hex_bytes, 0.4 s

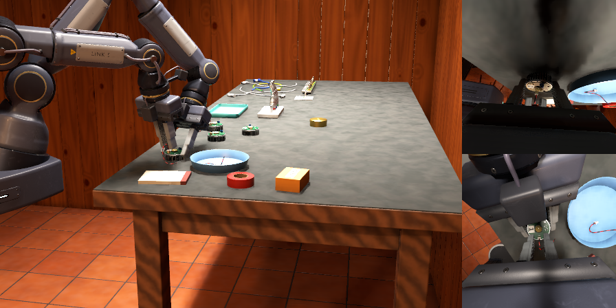R -157 339 1352, 16 97 20, 78 0 -62, 17. L -143 365 1370, -30 79 -54, 88 0 -48, 49. Camera 384, 0 26 96, 100 1 0

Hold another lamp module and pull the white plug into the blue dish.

7E18058707DD7F67F6FFF800800800800800800A4D
